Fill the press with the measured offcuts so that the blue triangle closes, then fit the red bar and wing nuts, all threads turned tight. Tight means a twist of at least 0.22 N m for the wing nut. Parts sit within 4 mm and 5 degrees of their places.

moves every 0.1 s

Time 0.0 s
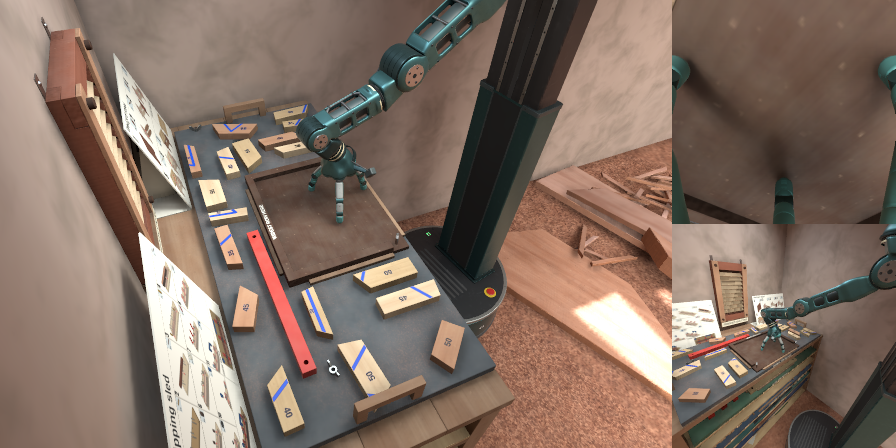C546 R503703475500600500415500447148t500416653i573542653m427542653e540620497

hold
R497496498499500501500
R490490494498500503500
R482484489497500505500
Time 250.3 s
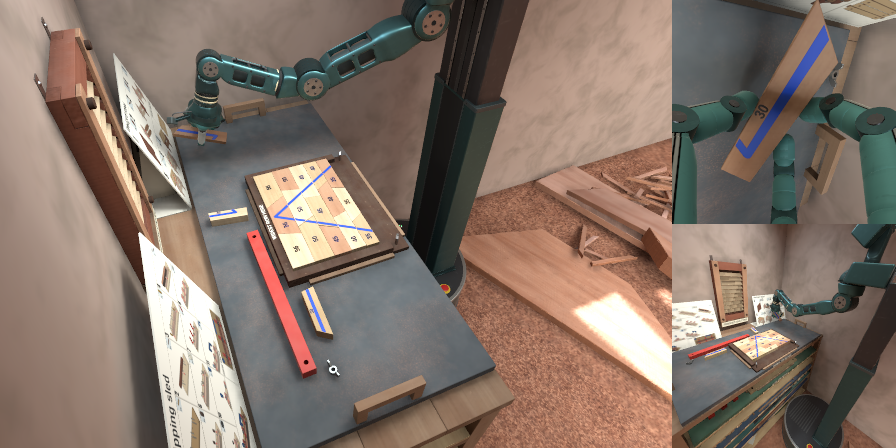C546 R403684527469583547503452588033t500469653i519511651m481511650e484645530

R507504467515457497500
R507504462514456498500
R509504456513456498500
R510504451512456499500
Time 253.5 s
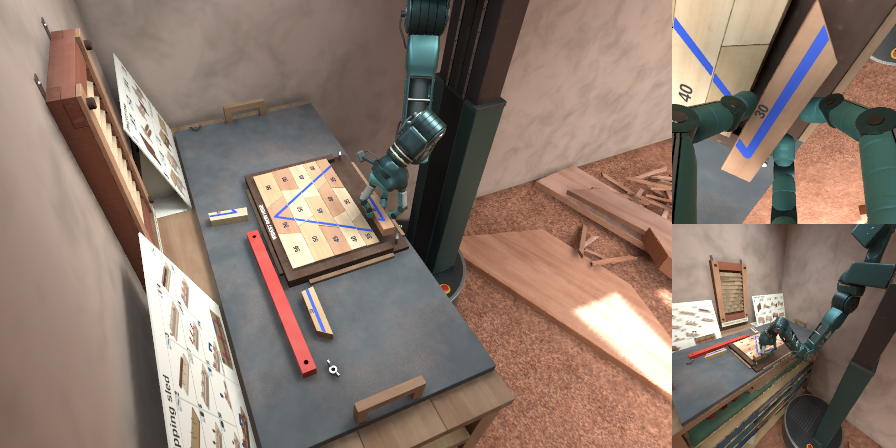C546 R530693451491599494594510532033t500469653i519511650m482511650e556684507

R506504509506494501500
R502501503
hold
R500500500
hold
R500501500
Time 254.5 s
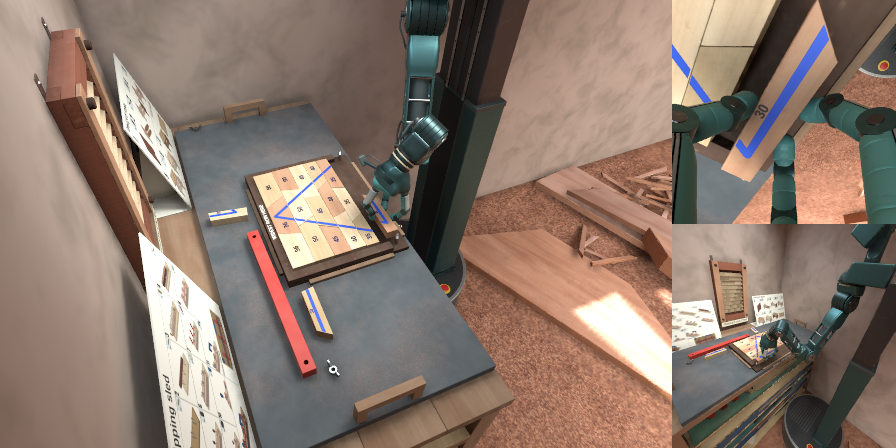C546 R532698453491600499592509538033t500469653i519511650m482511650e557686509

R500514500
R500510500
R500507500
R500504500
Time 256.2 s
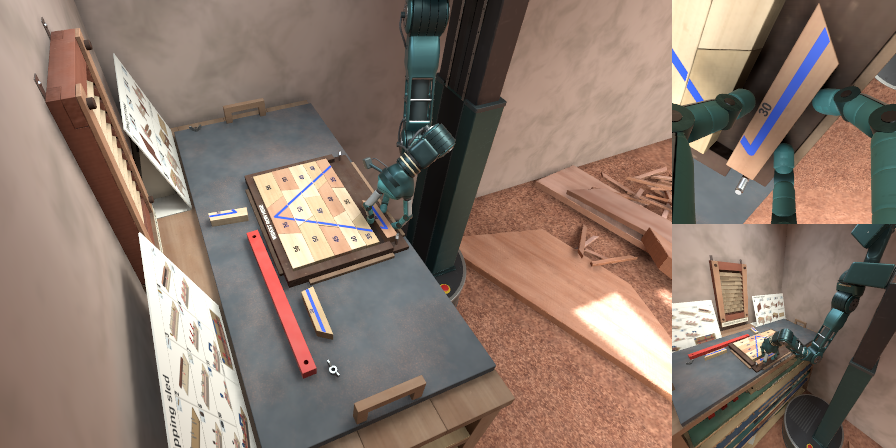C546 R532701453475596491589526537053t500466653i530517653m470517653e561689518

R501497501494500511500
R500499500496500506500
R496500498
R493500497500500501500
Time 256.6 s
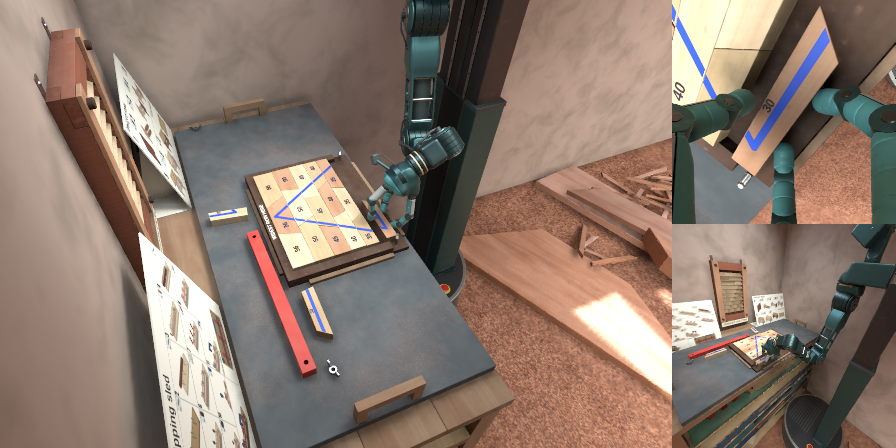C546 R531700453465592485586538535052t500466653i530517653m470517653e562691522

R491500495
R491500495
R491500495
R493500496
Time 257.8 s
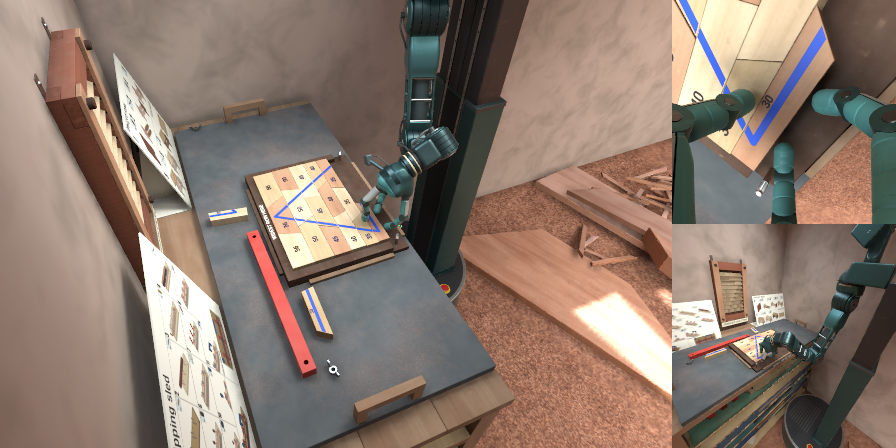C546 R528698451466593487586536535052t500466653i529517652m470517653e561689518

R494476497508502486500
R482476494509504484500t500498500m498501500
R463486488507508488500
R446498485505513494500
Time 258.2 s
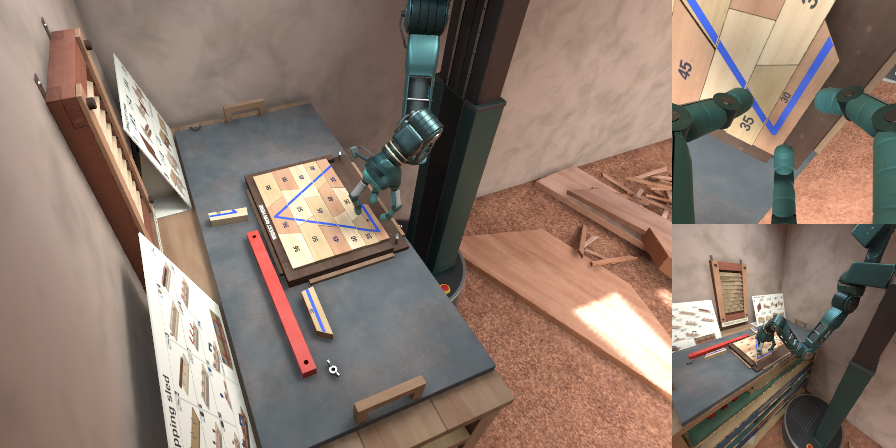C546 R521689449485599498593515532056t500463653i531518653m469518653e553681502

R437504486504515497500
R435504489503515498500
R435503493502514499500
R435502496501513499500
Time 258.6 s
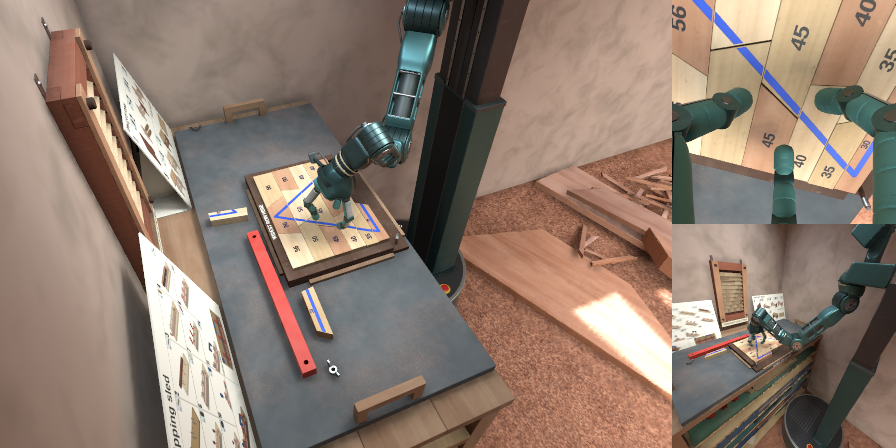C546 R495691445490599507599509513056t500463653i531518653m468518653e538673494

R434501500500513499500
R434501503499512499500
R434501507498512500500
R435501510498511500500
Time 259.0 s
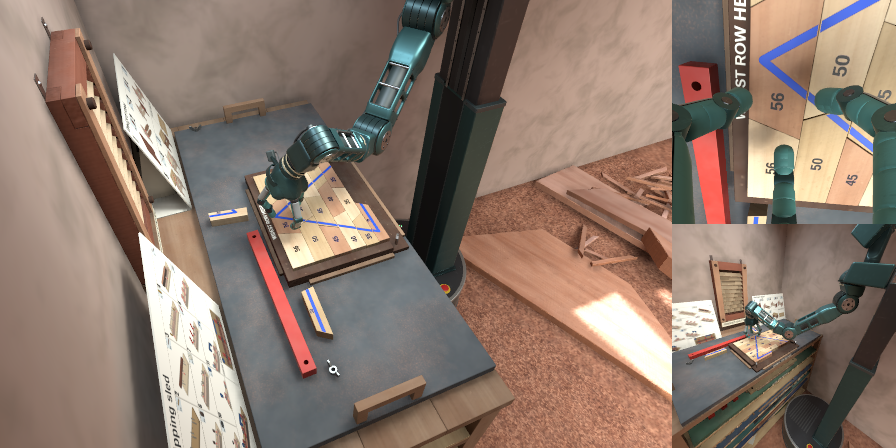C546 R467691447494600508600506495056t500463653i531518653m468518653e522662491

R436501514497511499500
R437502517496510499500
R440503521496510499500
R446504523495510498500
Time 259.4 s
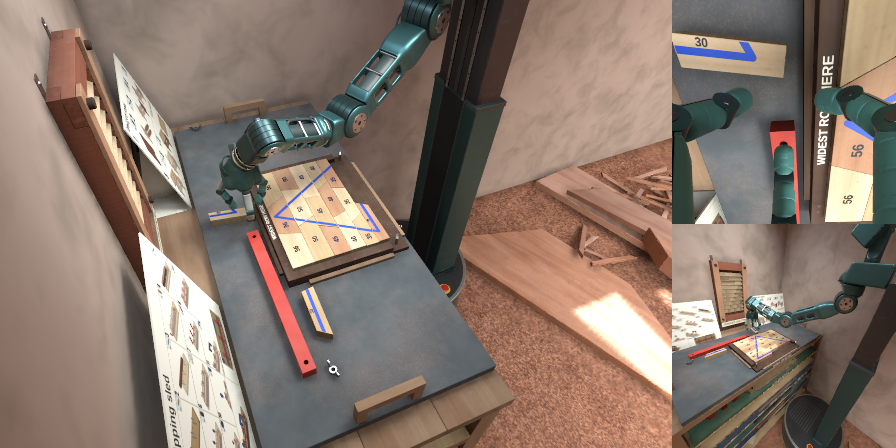C546 R441692455498600505598503479056t500463653i531518653m468518653e506649494

R459504520496508499500
R473503515497505500500
R487502507
hold
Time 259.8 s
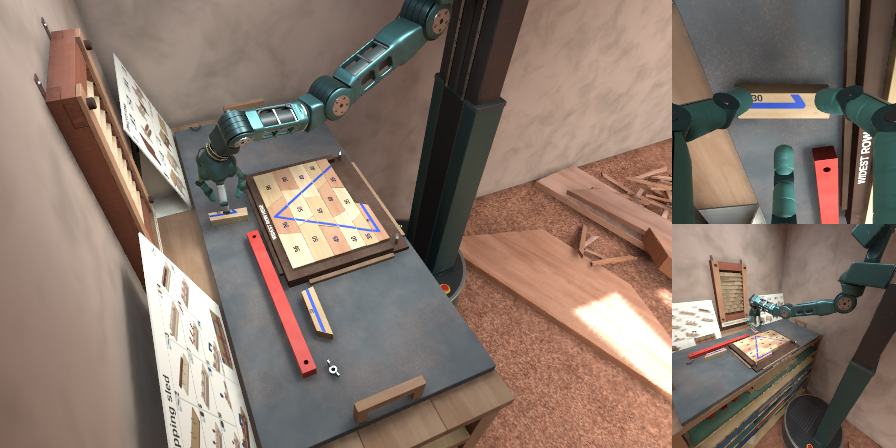C546 R429693462500600500596500471056t500463653i531518653m468518653e497640497

R500500499500500500500
hold
hold
R500511500
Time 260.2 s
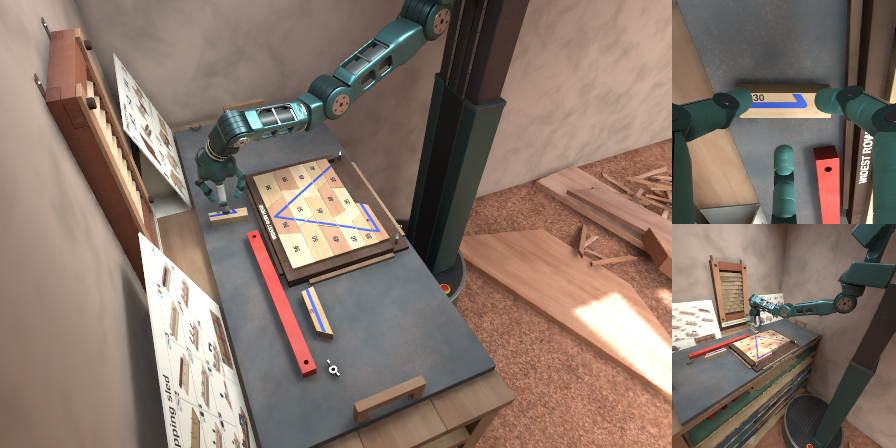C546 R429693462500600500596500471056t500463653i531518653m468518653e497639497

R500521500
R500524500
R500520499
R500515500
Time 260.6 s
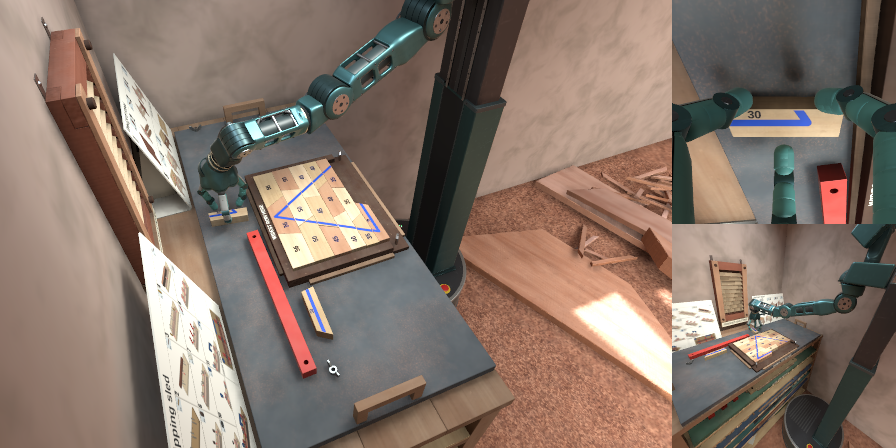C546 R429701461500600500596500471056t500463653i531518653m468518653e497639497

R500509500
R499504500
hold
hold
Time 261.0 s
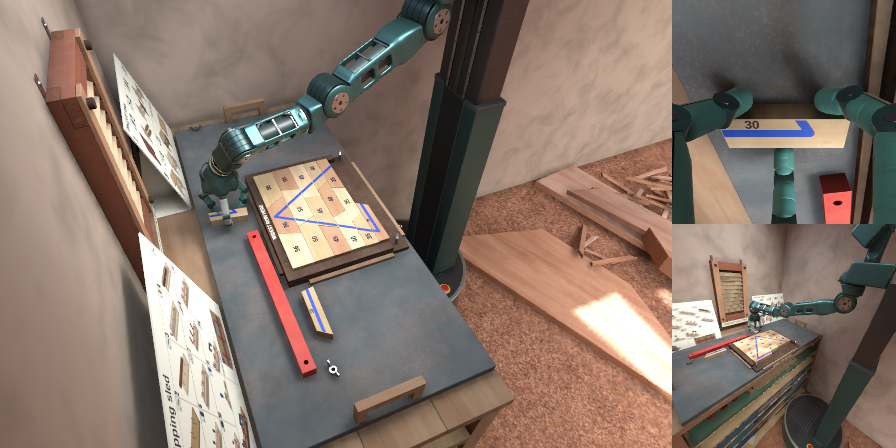C546 R429704461500600500596500471056t500463653i531518653m468518653e497638497

Rt500504500i497498500m503498500
Rt500509500i492496500m508495500
R501500500t500513500i489494500m511494500
Rt500504499i498499499m503499499
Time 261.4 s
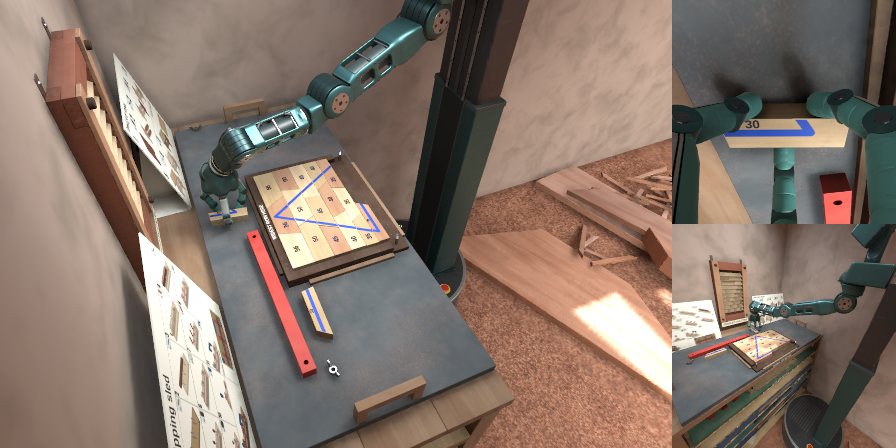C546 R429704461500600500596500471040t500473653i524514653m474515653e497638497

Rt500504498i494497497m506496497
Rt500506497i491495496m512493495
Rt500509496i488493495m514492494
Rt500508497
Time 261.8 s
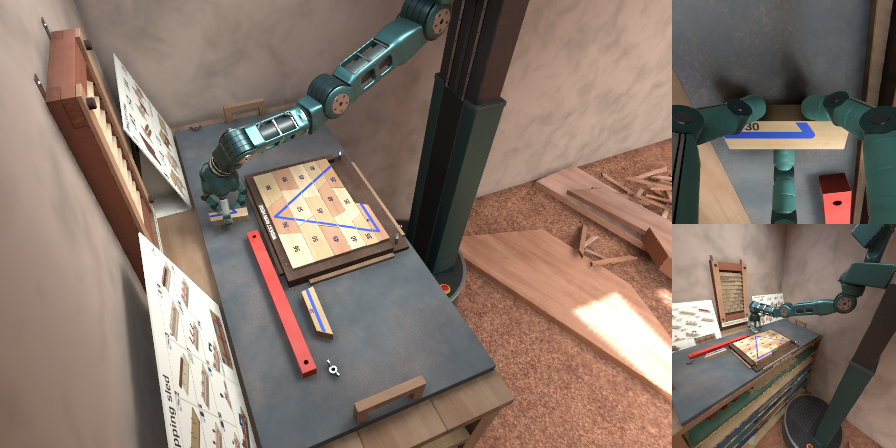C546 R429704461500600500596500471036t500475651i521512651m474515652e497639497

hold
hold
R500485500m513492495
R501472497
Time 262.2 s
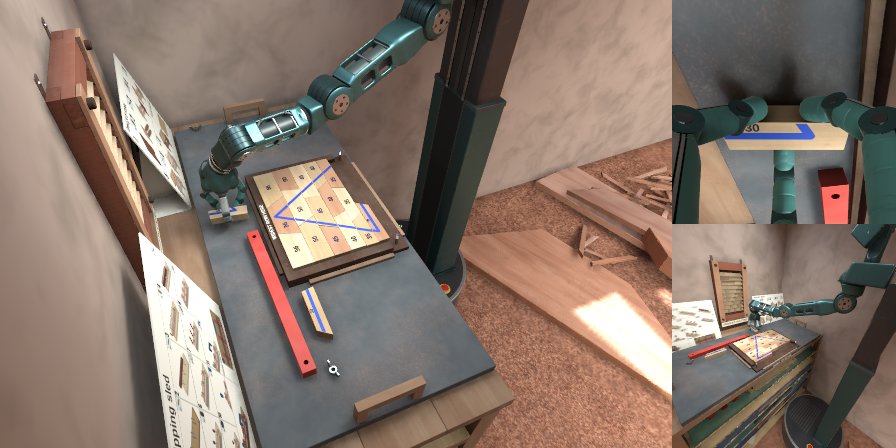C546 R429700461500600500596500471035t500476651i520512650m474515652e497639497

R510468485499497500500
R521473471500494500500
R531482461500492500500
R536489456500490500500
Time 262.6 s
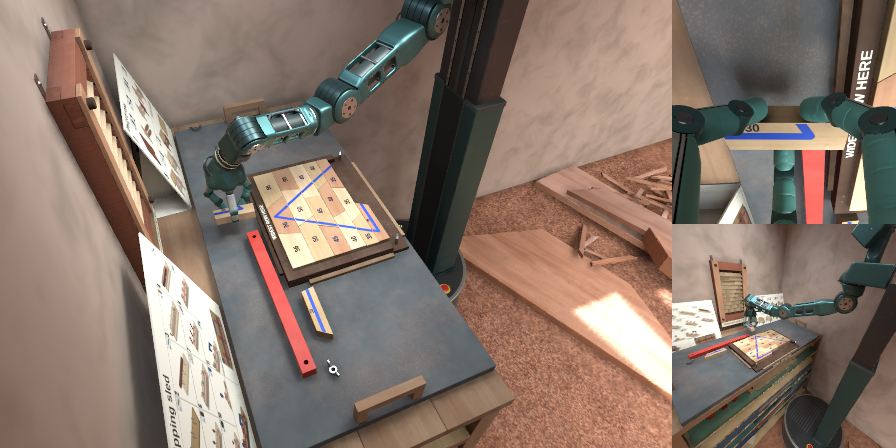C546 R438691449500600500598500480035t500476651i520511650m474515652e501639492

R540496456500489500500
R541498456500489500500
R543501459500489500500
R544502461499489500500
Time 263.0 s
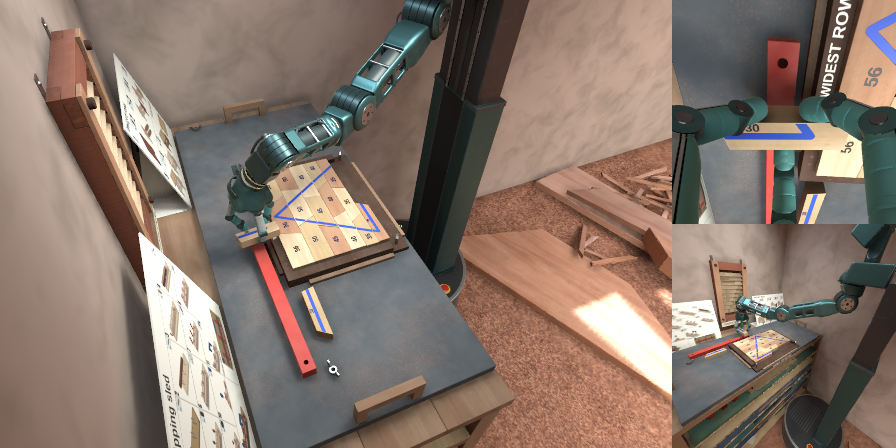C546 R453690432500600500600500494035t500476651i520511650m474515652e511638483

R544505465500489500500
R542508469500490500500
R533508477500493499500
R522507486500495499500
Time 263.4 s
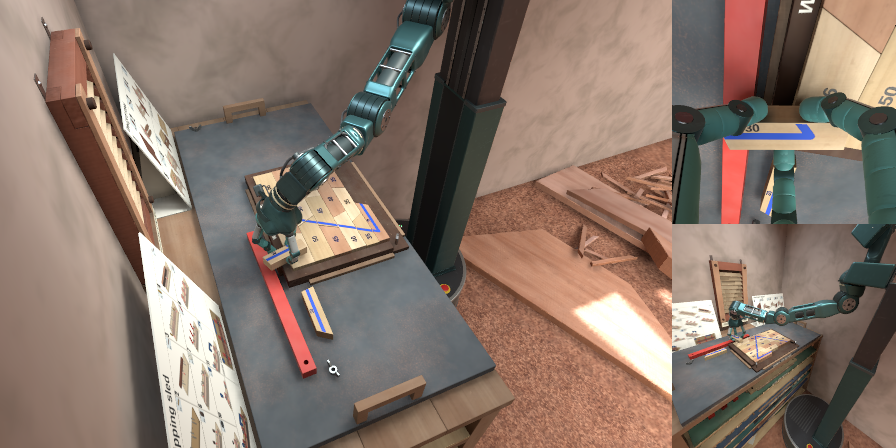C546 R470693419500600500600500508035t500476651i520511650m474515652e520639478

R510502494
hold
R500500500
hold
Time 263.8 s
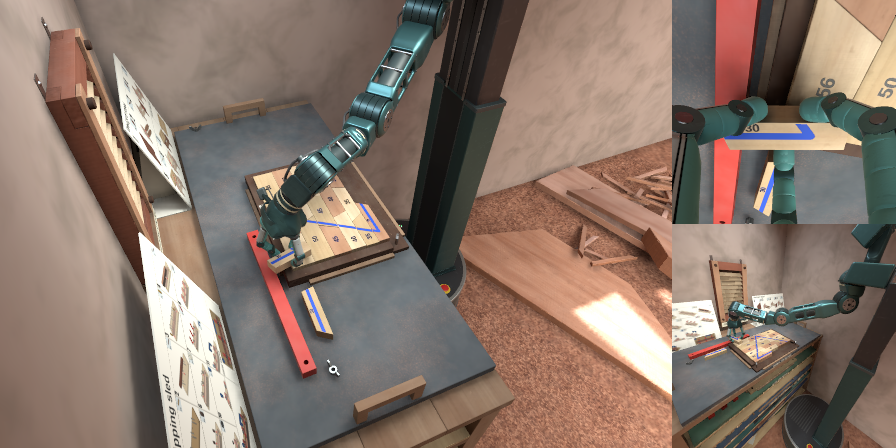C546 R472694417500600500599500510035t500476651i520511650m474515652e522639477

hold
R500499500
R500495500e500497500
R500487501e500490500
R500479500e500482500
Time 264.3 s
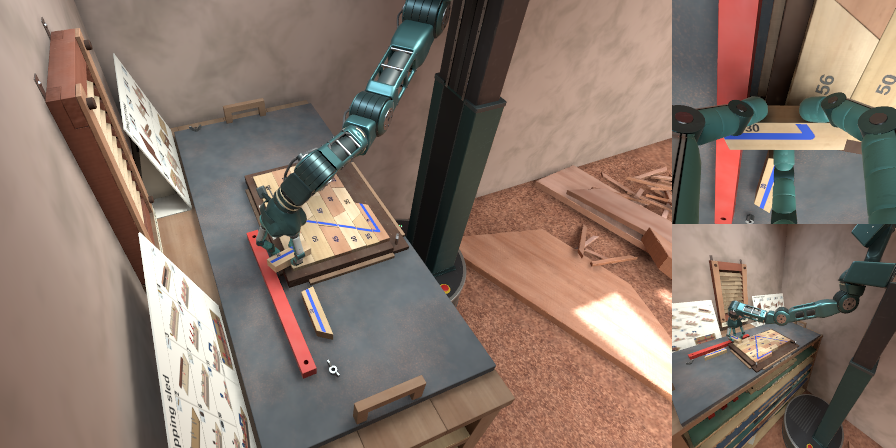C546 R472691417500600500599500510035t500476651i520511650m474515652e522638477

R500475500e500479500
R500477501e500481500
R500480501e500482501
R500481500e500481500
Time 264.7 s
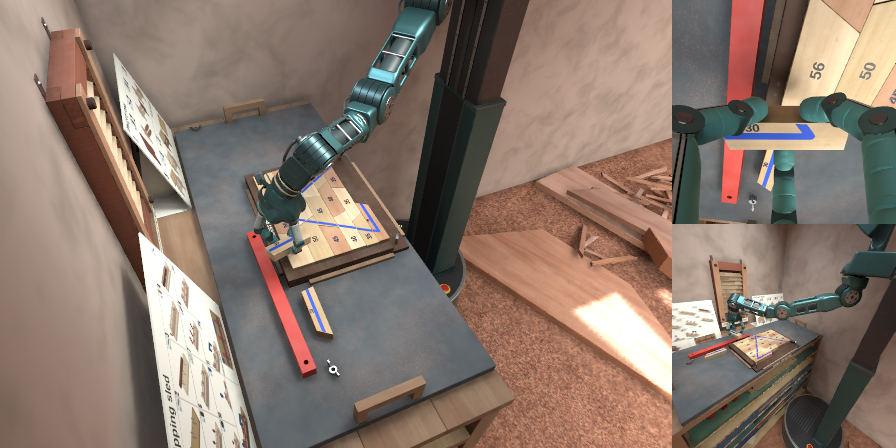C546 R472683417500600500599500510035t500476651i520511650m474515652e522629477

R500483500e500481500
R500482500e500481500
R500482500e500481500
R500486500e500483500
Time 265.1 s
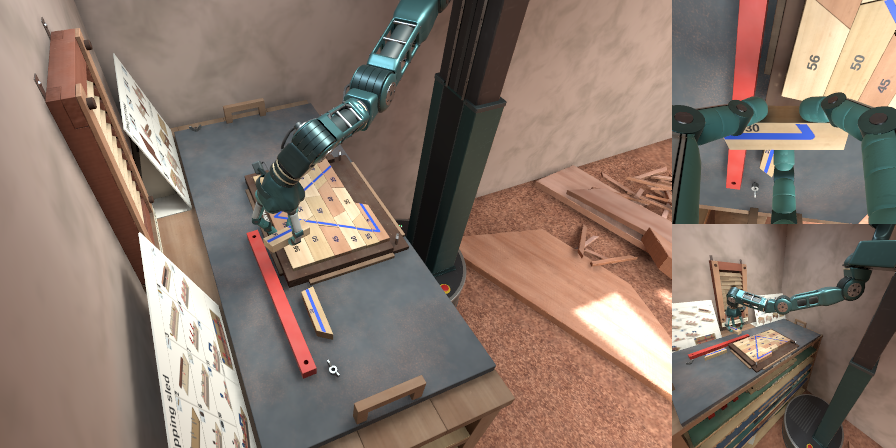C546 R472675417500600500599500510035t500476651i520511650m474515652e521621477

Re501489501
hold
hold
hold
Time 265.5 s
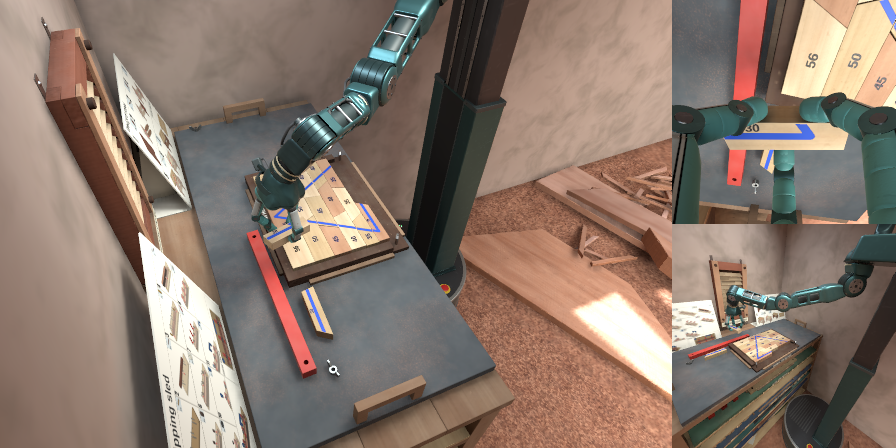C546 R472673417500600500599500510035t500476651i520511650m474515652e522619477

hold
B500500498
B500500491
B499500478
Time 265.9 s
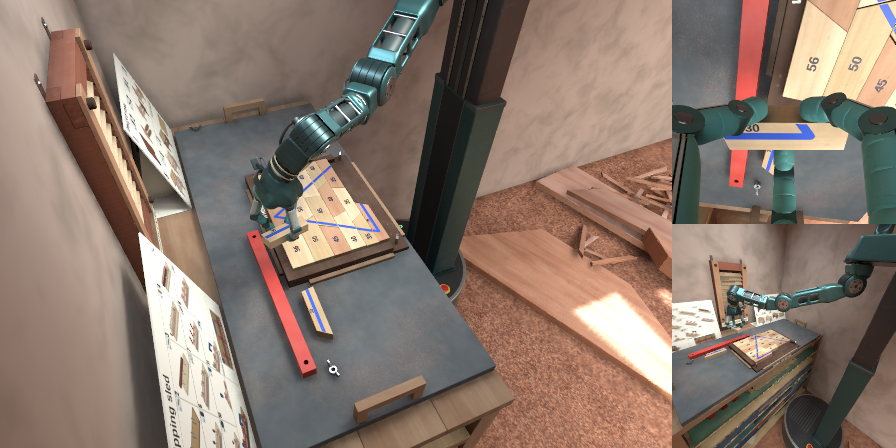C546 R471673418500600500600500509035t500476651i520511650m474515652e521619477

R499499501 B499500464
B499500451
R498499502 B498500440
B498500432
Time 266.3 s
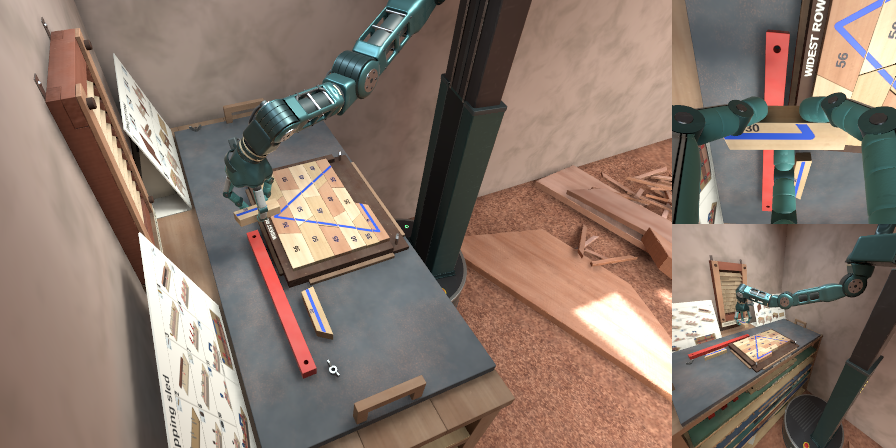C546 R452673437500600500600500494035t500476651i520511650m474515652e512619486

B498500426
R500499501 B498500423
B497500422
B498500425
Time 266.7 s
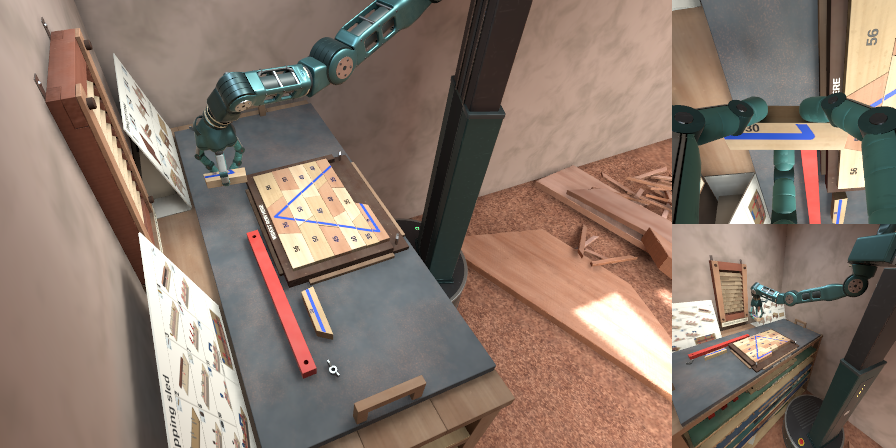C546 R429673468500600500596500472035t500476651i520511650m474515652e499619503

B498500430
B498500437
R501500499 B498500447
B499500459
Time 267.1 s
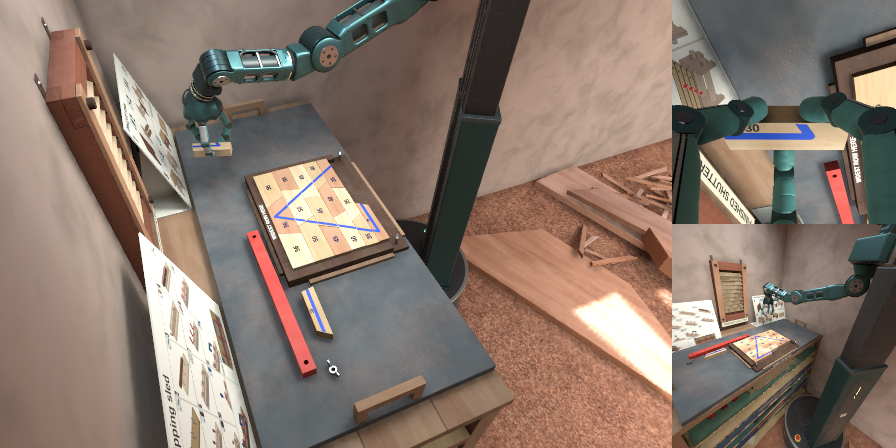C546 R418673494500600500590500457035t500476651i520511650m474515652e491619519

B499500472
R500500498 B499500486
R501500497 B497500493
R501499498 B492500488
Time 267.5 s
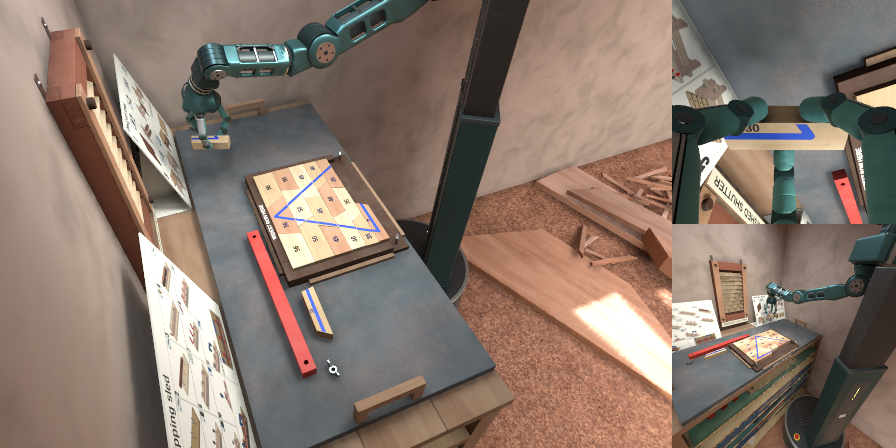C546 R416673502500600500588500452035t500476651i520511650m474515652e490619523

B484500474
R501498502 B476501459
B468501447
R502498503 B462502438
